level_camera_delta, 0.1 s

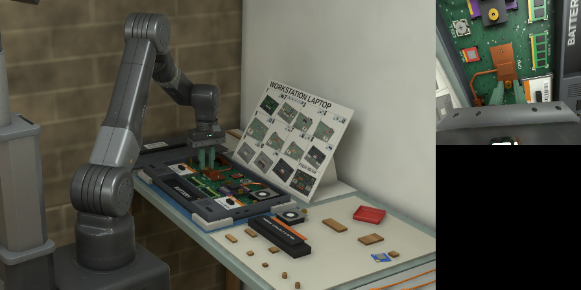R -30 785 1973, 0 100 0, -91 0 -42, 20. Base. Camera 827, 0 34 94, 100 -1 0

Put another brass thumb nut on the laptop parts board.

R500500500500560500500 B500500500
